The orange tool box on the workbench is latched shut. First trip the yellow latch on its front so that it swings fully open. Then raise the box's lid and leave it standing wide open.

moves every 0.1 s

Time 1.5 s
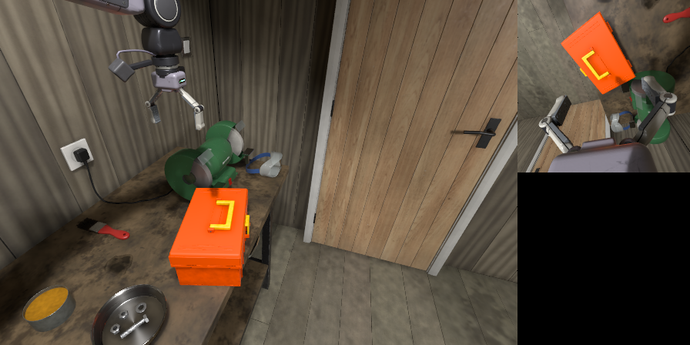C532 R459546369500600501406500533092

hold
R503503500500497500500
R507508501501491500494
R512514501501484501500
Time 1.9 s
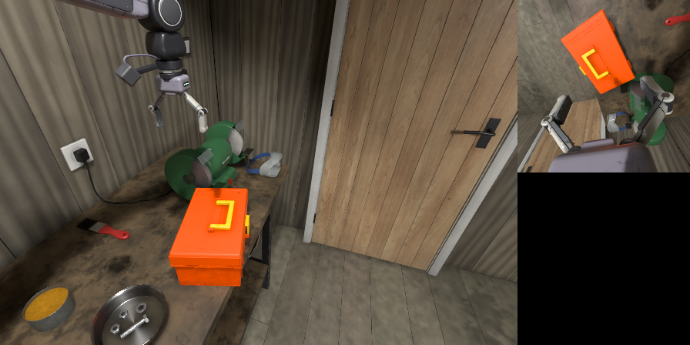C532 R461549369500600501403500525087

R517520502501478501492
R521525503501473501500
R524529503502470501493
R524531503502468501500
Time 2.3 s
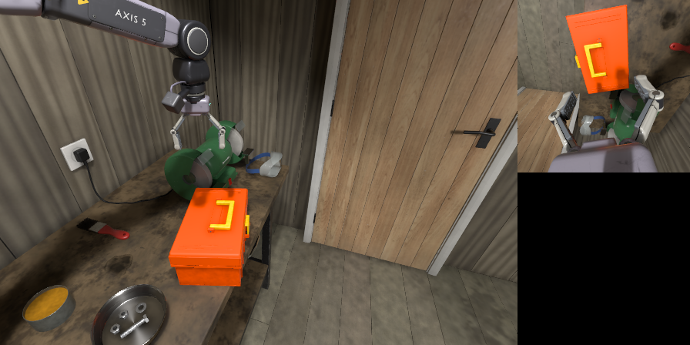C532 R470560370498600503401498485076

R524532503502467501492
R523532504502466502500
R523533504502466502492
R522534505502467501500
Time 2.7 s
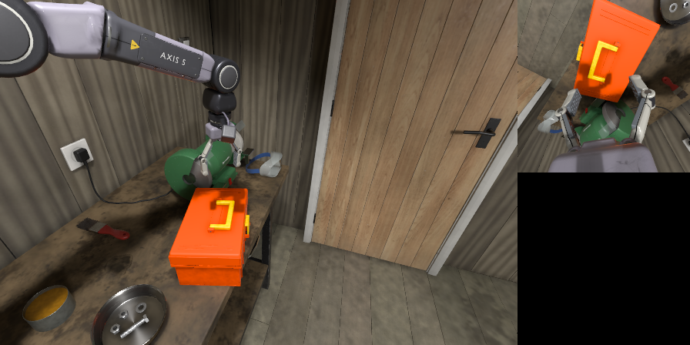C532 R479573372494600503420497440065

R521534505502467501495
R519534505502467501500
R518534505502466501500
R518535506502466501500
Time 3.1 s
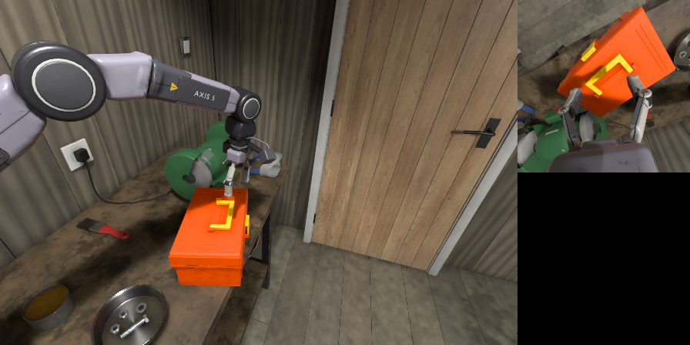C532 R488588374491600502457498410062

R516536506502467501500
R514534506502471501500
R511530505502476501500
R508526505501485501500
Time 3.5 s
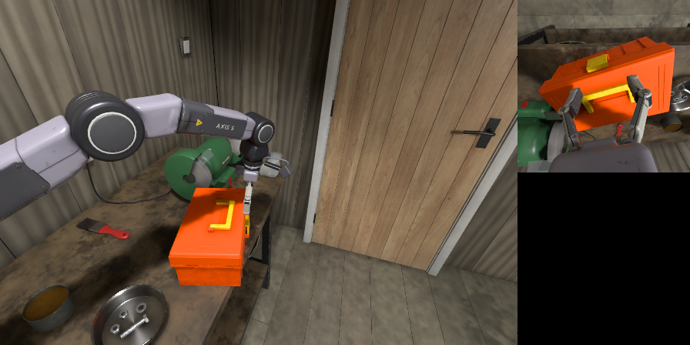C532 R493602377489599500495500400062

R506522505
R504515503
R502506501500500499500
hold
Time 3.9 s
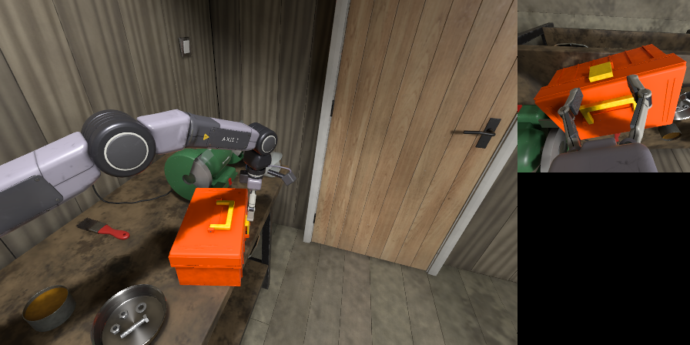C532 R495607378489599500497500400062

hold
R499501501
R499506502
R499513502500500499497
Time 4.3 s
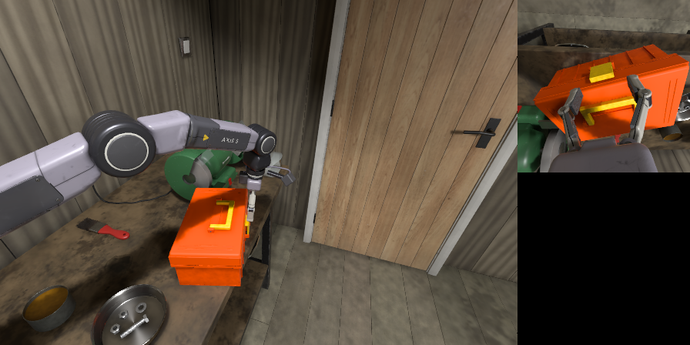C532 R494608378489599500497500400062

R499518502
R498521503500500498496
R497520503
R497516502
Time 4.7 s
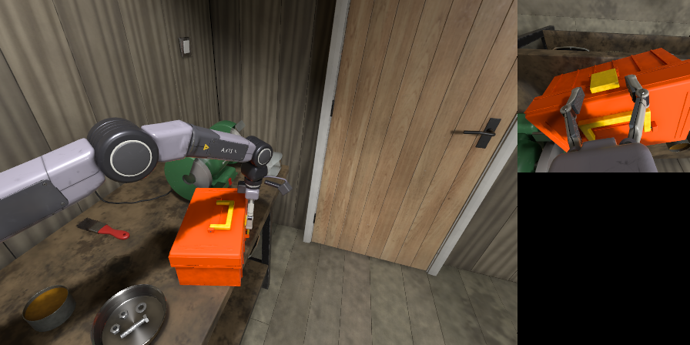C532 R493616379491600500497500400058

R498512500500500499500
R498508500
R499504500
hold
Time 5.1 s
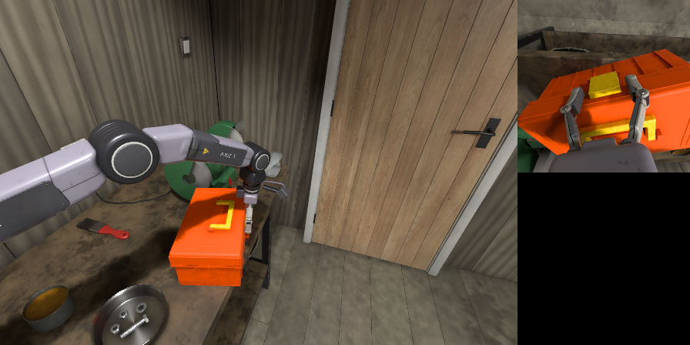C532 R493619379492600500497500400058

R500500500
R500499500500500500472
hold
R500500500
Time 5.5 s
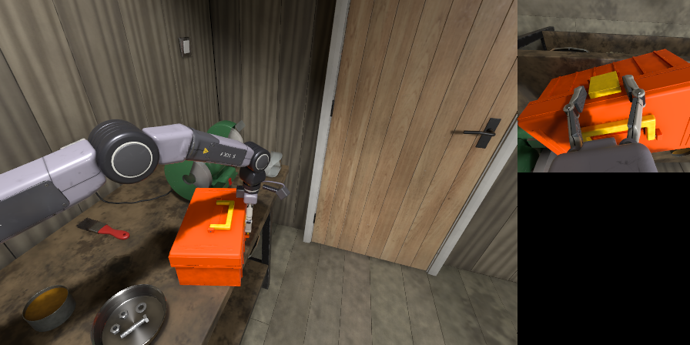C532 R493619379492600500497500400052

hold
hold
hold
hold
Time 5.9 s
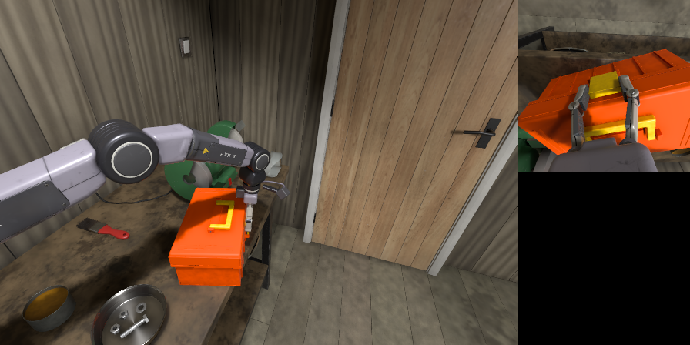C532 R493619379492600500497500400041

hold
R502501500500500506500
R504502500501500511507
R505502500501500508500
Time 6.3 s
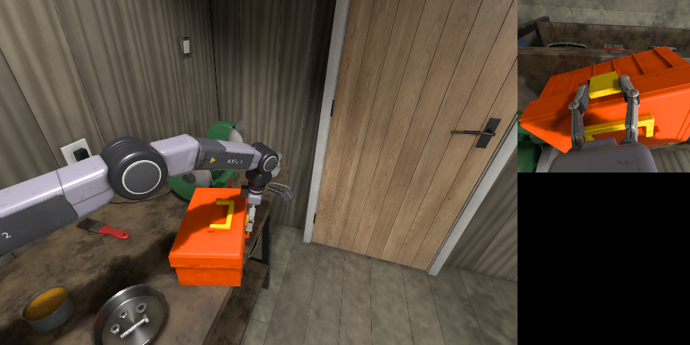C532 R494619379483598501498500400042

R506503500
R507503500500500498500
R508504500500500496500
R508505500500500495500
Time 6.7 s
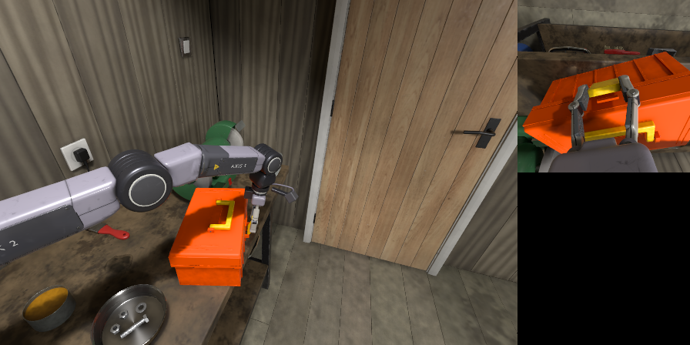C532 R496620379484599500498500400042

R509506500500500495500
R509507500500500495500
R508508500500500495500
R507509500500500496500
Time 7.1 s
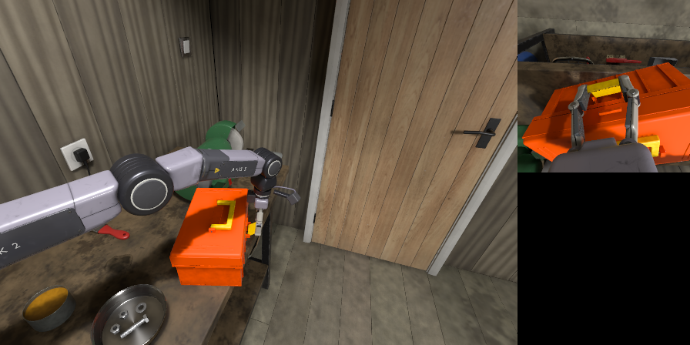C532 R499623379491600500498500400042

R505511500500500497500
R503510500
R501509500500501498500
R500507500
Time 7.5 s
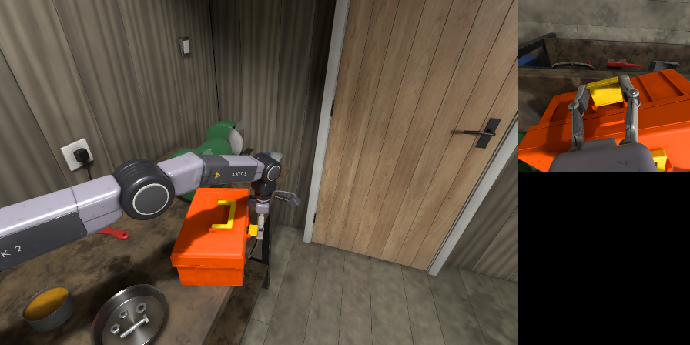C532 R500627379494600500498500400042

R500505500
R500504500
hold
hold
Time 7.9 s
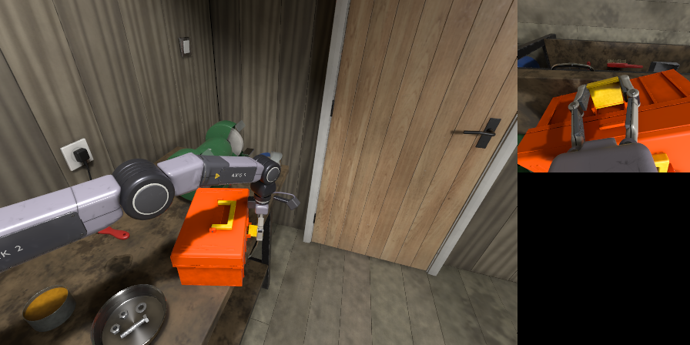C532 R500628379495600500498500400042

R500500500500500500500
hold
hold
hold
R500500500500500500510
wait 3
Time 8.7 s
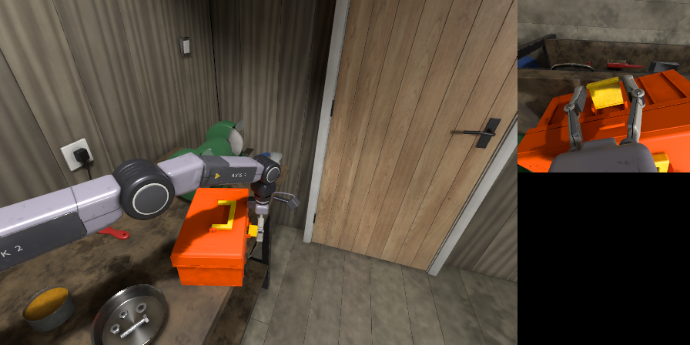C532 R500628379495600500498500400052

hold
R499495500500500501500
R497489500501500503500
R494483500501500505500
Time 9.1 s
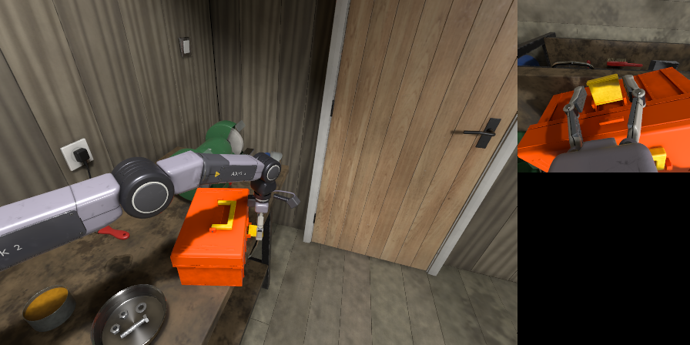C532 R500626379493600500498500400052

R491480500500500506500
R489482500500500507500
R489488500500500507500
R491494500500500506500
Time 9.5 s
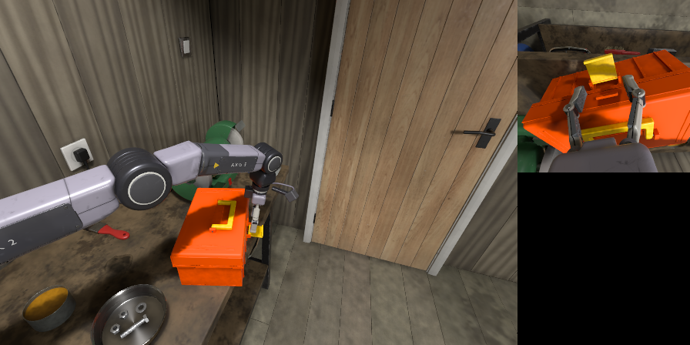C532 R496619379483599501498500400052

R493497500500500504500
R496500500500500503500
hold
hold
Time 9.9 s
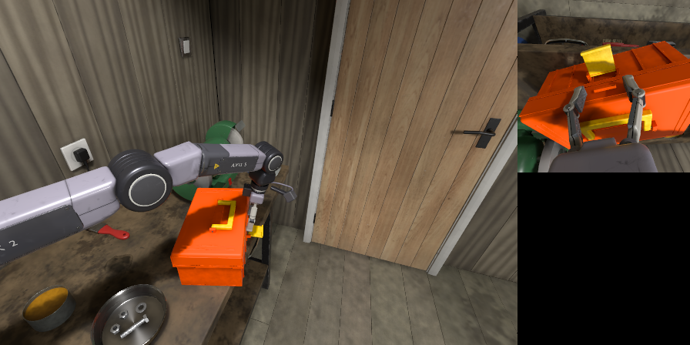C532 R494618379479598501498500400052

R500500500500500500466
hold
hold
hold
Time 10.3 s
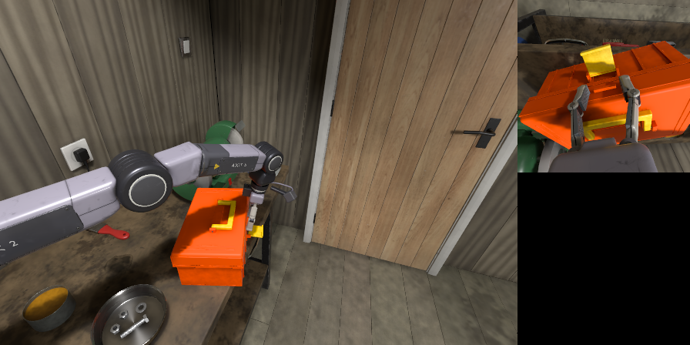C532 R494618379479598500498500400039

hold
hold
hold
hold
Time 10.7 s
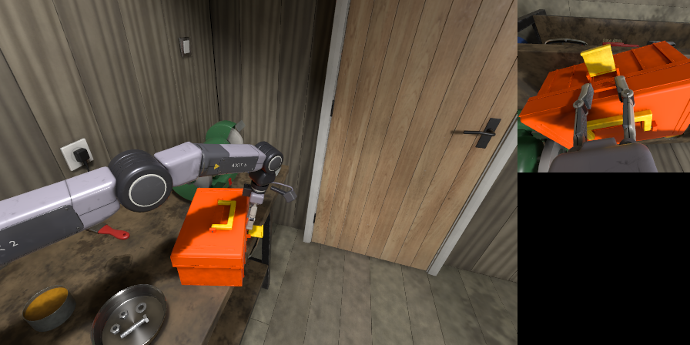C532 R494618379479598501498500400032

hold
hold
R500495500500500497500
R498489500500500493500
R496481500500500489500
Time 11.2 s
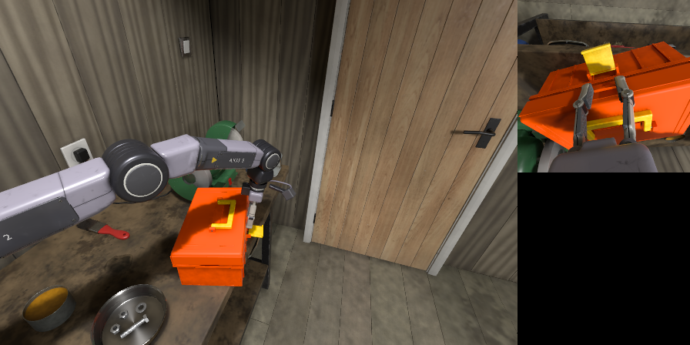C532 R493617379484599501498500400031

R493475501500500487500
R489467501499500484500
R484462501499500482500
R478459501499500481500
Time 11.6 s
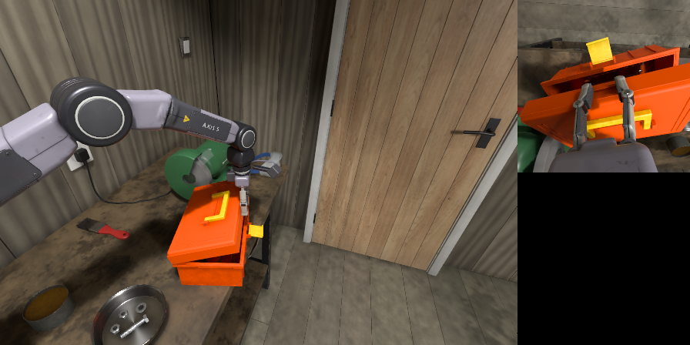C532 R489604379507600500497500400032

R472459501499500482500
R466461501499500482500
R461464501499500483500
R456469502499500485500
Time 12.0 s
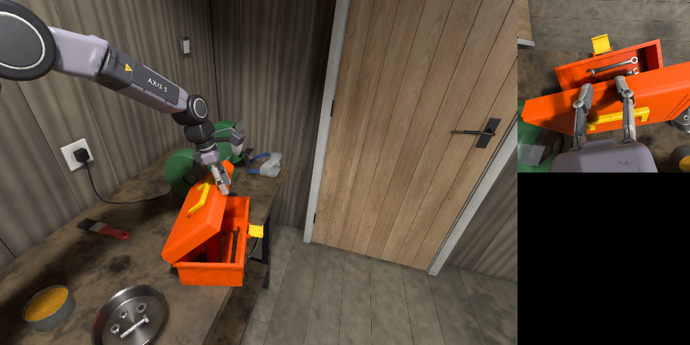C532 R478589379531595500497500400032

R453474502499500487500
R450481502499500488500
R448487502499500489500
R446494502500500491500
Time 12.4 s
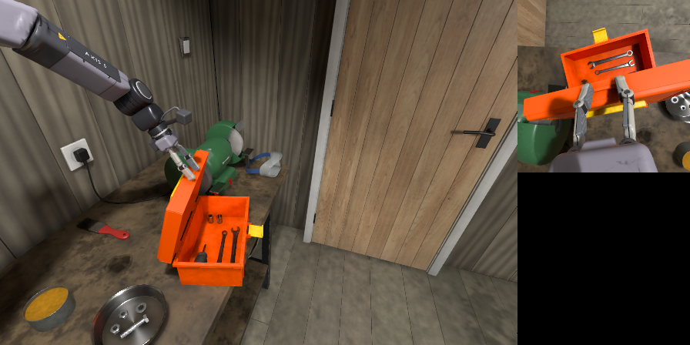C532 R455578380551586499497500400032

R447500502500500493500
R455505502500500495500
R465507502499500497500
R476507502499500498500
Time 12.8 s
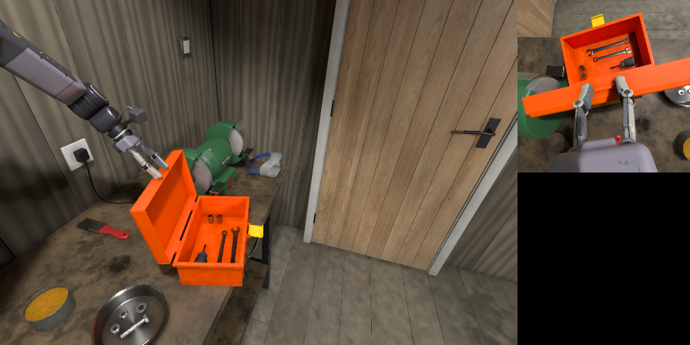C532 R436579380558582499498500400032

R484506501
hold
R498502501
hold
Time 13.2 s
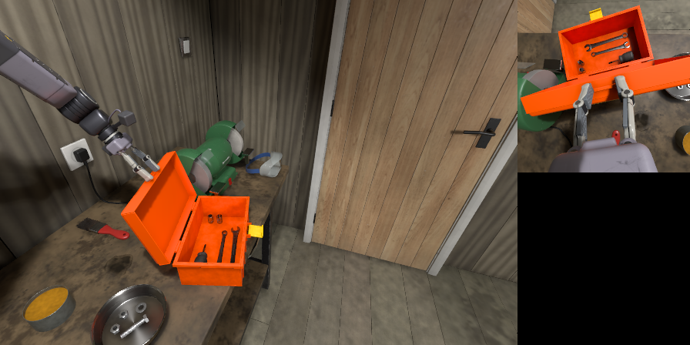C532 R432580380559581499497500400031

hold
R501501501500500500514
hold
hold
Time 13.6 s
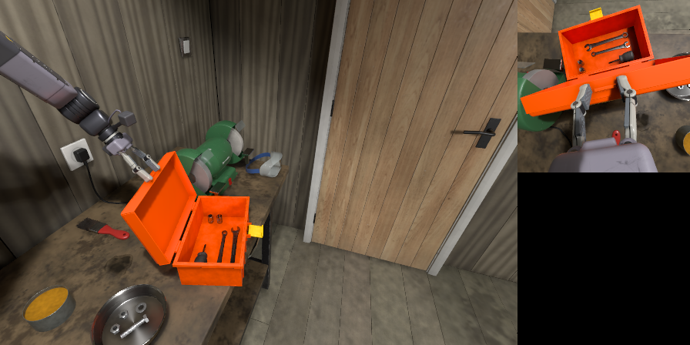C532 R432580381559581499498500400040

hold
hold
hold
R500498500500500501505
R498491500500500503500
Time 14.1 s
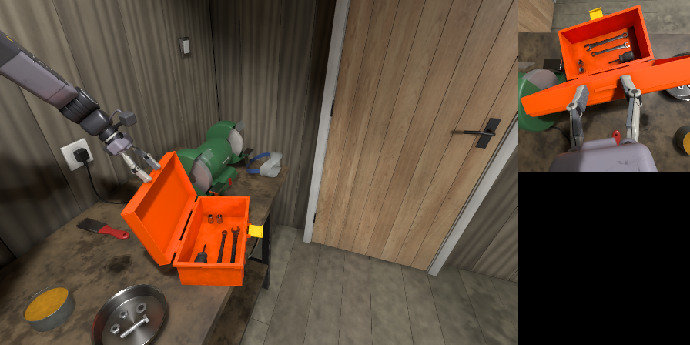C532 R432580381558581499498500400046

R496483500500500505515
R497472500500500508500
R500464500500500510511
R503465500500500510500
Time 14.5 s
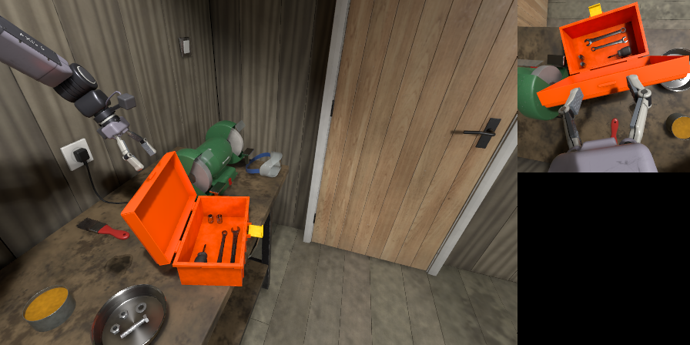C532 R431569381549587499498500400064

R504472500501500508506
R504480500501500506500
R504486499500500504500
R502493500
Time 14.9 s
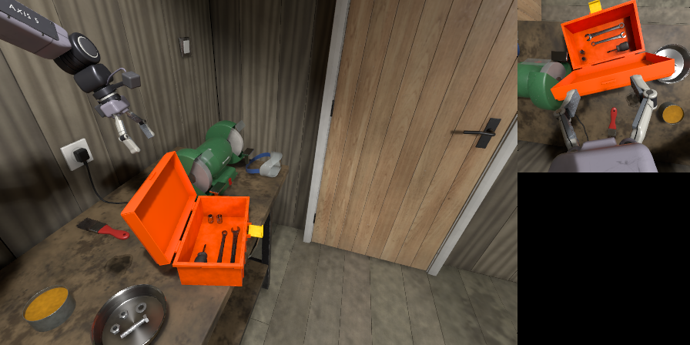C532 R433560381541591499498500400070

R501498500500500501500
R500500500
hold
hold
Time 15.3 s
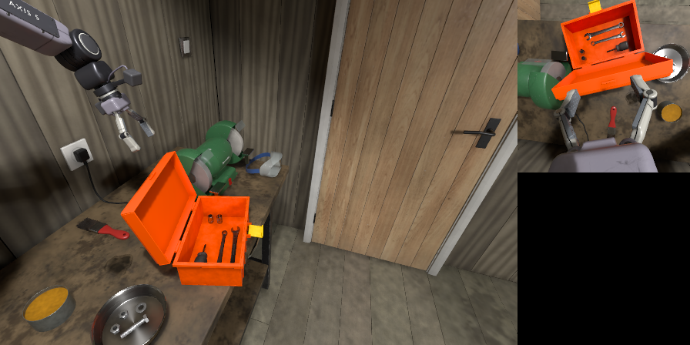C532 R433559381540592499498500400070

hold
hold
hold
hold
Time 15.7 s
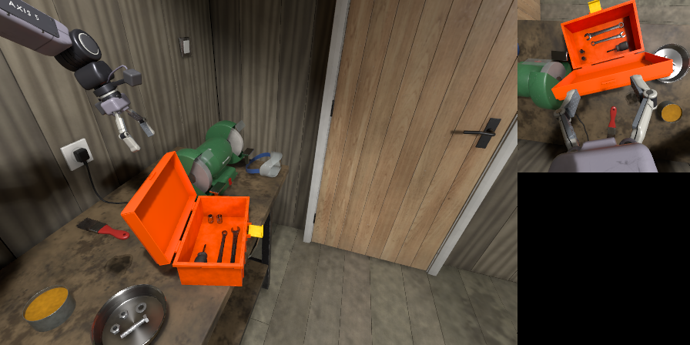C532 R433559381540592499498500400070

hold
hold
hold
hold
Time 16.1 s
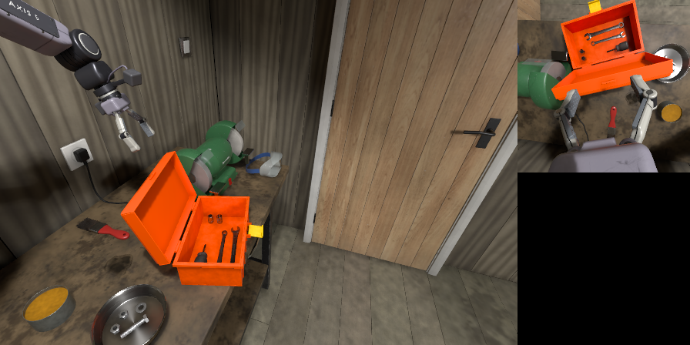C532 R433559381540592499498500400070

done
